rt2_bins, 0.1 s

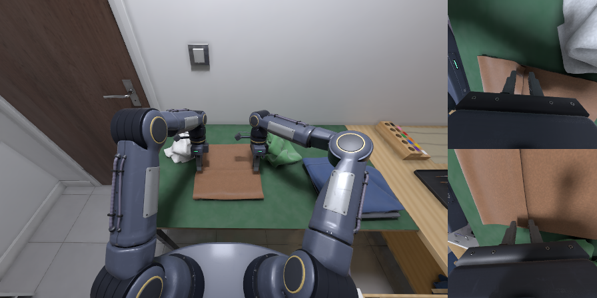R 489 -146 837, -39 0 -92, 92 -1 -39, 26. L 491 111 838, -39 0 -92, 92 -1 -39, 26. Base. Head 0 49. Camera 52 0 1462, 66 0 -75, 0 -100 0

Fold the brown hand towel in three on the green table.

0 134 128 130 128 123 128 184 133 127 130 128 123 128 184 128 128 128 128 128
